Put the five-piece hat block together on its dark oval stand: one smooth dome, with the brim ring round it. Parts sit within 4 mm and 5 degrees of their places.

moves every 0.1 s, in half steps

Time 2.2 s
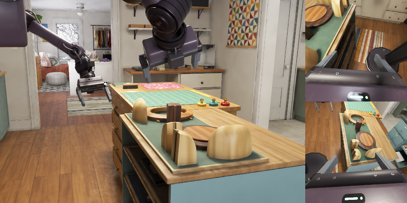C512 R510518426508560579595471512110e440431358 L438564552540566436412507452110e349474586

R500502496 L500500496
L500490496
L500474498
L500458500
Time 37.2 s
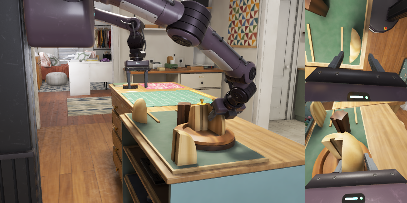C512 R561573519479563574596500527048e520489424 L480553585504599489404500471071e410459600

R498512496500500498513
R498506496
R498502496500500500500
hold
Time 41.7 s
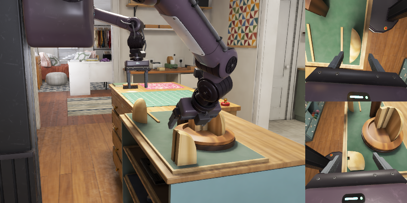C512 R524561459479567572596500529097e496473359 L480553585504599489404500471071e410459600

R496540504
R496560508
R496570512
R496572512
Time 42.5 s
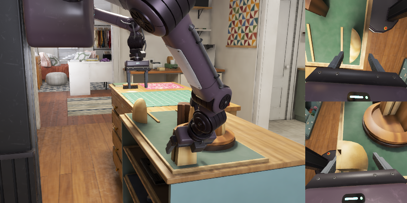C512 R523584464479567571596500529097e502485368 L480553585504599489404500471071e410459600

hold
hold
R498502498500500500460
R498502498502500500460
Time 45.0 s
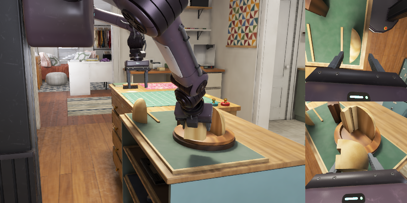C512 R536569480524567570595500468068e499486365 L480553585504599489404500471071e410459600

R526498526500538500500
R526496528500536500500
R524498528500536498500
R524500526500538498500
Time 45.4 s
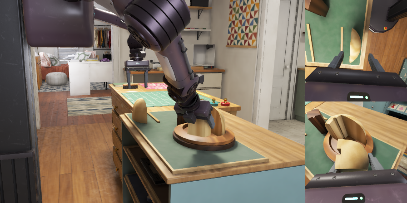C512 R542569487543567561582500442068e501492371 L480553585504599489404500471071e410459600

R524500526500538500500
R526500526500538500500
R524502526500538500500
R522502526500536500500
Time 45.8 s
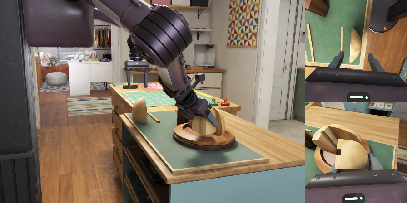C512 R547569493557567547564500423068e503500381 L480553585504599489404500471071e410459600

R522502524500536500500
R522506524500536500500
R520508522500534498500
R516510518500528498500
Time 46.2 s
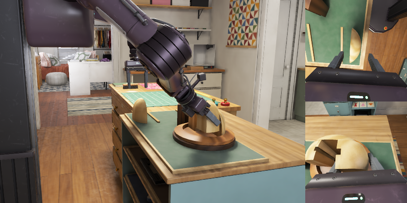C512 R553570500569567528538499407068e505507395 L480553585504599489404500471071e410459600

R510512510500520500500
R504514504502512500500
R502510500
hold
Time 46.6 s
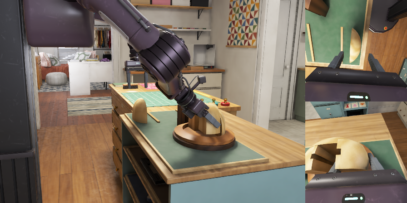C512 R555572502572567521528500404068e505509401 L480553585504599489404500471071e410459600

R498500496500500500500
hold
hold
hold
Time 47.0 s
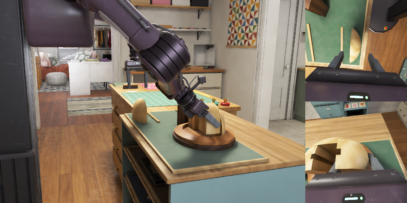C512 R555572502571567521528500404068e505509401 L480553585504599489404500471071e410459600

R504504498
R508508500
R504510500
R500512498
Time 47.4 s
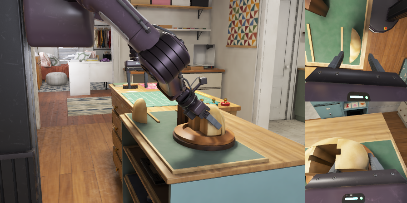C512 R556574502571567521528500404068e505509402 L480553585504599489404500471071e410459600

R500516496
R500518496
R498516496
R498512496500500500513
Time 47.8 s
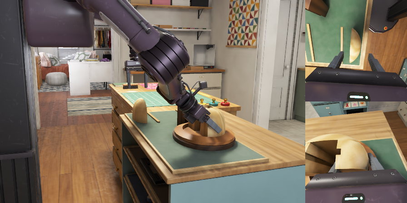C512 R556577502571567520528500404068e505510403 L480553585504599489404500471071e410459600

R498508496
hold
hold
hold
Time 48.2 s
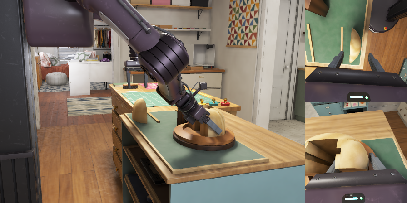C512 R556578502571567520528499404081e505510403 L480553585504599489404500471071e410459600

hold
hold
hold
R498482498 L500512496500500500506
R498460498 L500526496500500500507
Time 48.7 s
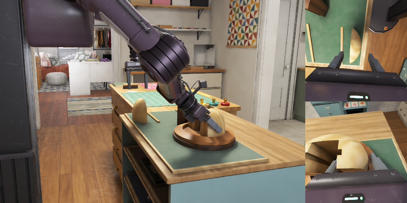C512 R556575502571567520528500404081e505510403 L480555585504599488404500471071e410459600

R500436496 L498538496
R500418494 L498540496
R502406494 L498532494
R504408486 L500522494
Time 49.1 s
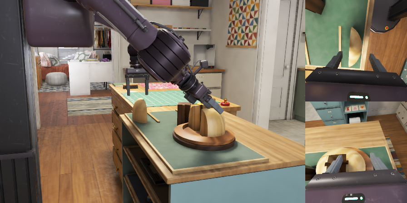C512 R556556502571567521528500404081e505508398 L480562585504599488404500471078e413460600

R514420464500500498500 L498512496
R526438438
R534460418502500498500
R538480408502500496500e478500462
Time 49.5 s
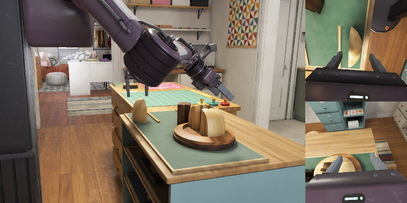C512 R562544488573566521528499404081e499509387 L480563585504599488404500471078e413460600

R540490406502500496500
R540492410502500496500 L500500496
R536492420502502496500
R530494432502502496500
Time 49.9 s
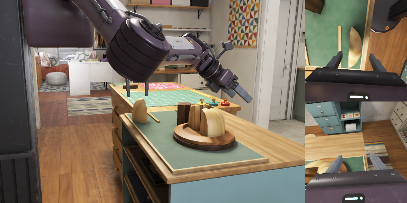C512 R570542470574563521528500404081e492505374 L480563585504599489404500471078e413460600

R520496450
R512498466
R506500482
R502502492
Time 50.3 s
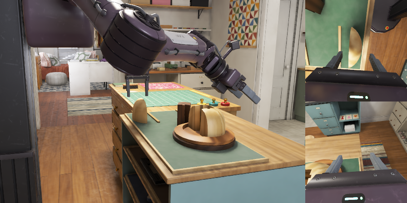C512 R573542465575563522528500404081e490502369 L480563585504599488404500471078e413460600

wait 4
R498502494
hold
R498502494
hold
hold
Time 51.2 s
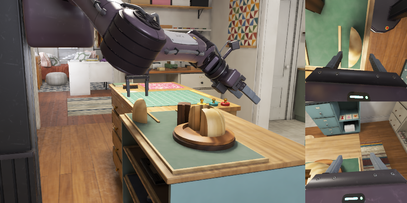C512 R573542465575563522528500404081e490501369 L480563585504599488404500471078e413460600

L500514494
L500532494
L500550494e522504502
L500560494
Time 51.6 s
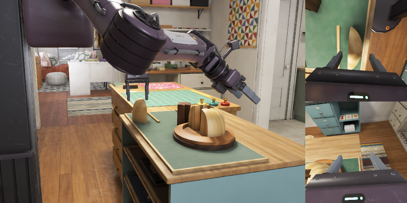C512 R573542464575563521528500404081e490501369 L480570585503599488404500471078e417461600

L500560494
L496554492500500500482
L498538494
L500524494
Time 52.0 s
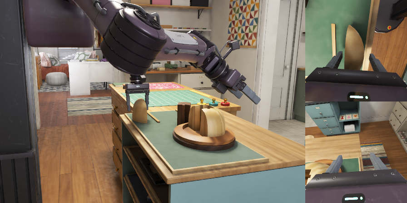C512 R573542465575563522528500404081e490501369 L480581584503599488404500471078e423463600

L500512494
hold
hold
L498500496500500500460
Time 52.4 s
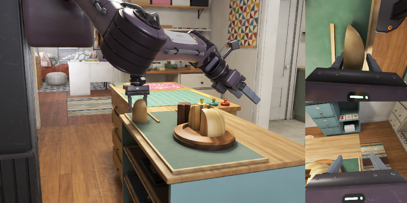C512 R573542464575563522528500404081e490501369 L480583584504599488404500471060e423464600

L498500496500500500460
L500500496500500500460
L500500496500500500490
L500500496500500500490
L500500496500500500490
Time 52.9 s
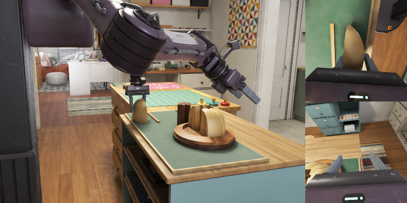C512 R573542464575563521528500404081e490501369 L480583584503599488404500471048e423464600

hold
hold
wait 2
L500482496
L504462490
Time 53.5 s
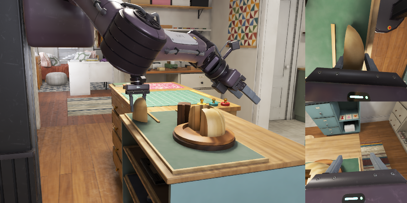C512 R573542465575563521528500404081e490501369 L481580584504599488404500471048e423464600

L520450466
L536446442
L550454424
L558466418e556490494
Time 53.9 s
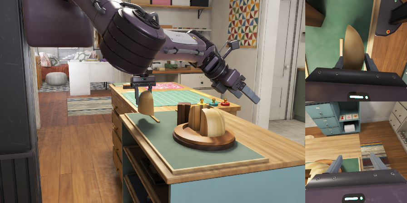C512 R573542464575563521528500404081e490501369 L489570572504599488404500471048e427462600

L558472416
L558470416
L554472416
L556472416
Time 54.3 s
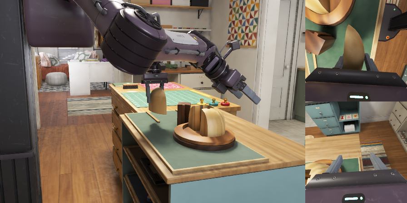C512 R573542465575563521528500404081e490501369 L502564554503599488404500471048e445460596

L556472416
L556470416500502500500
L558472418e558490468
L558472418
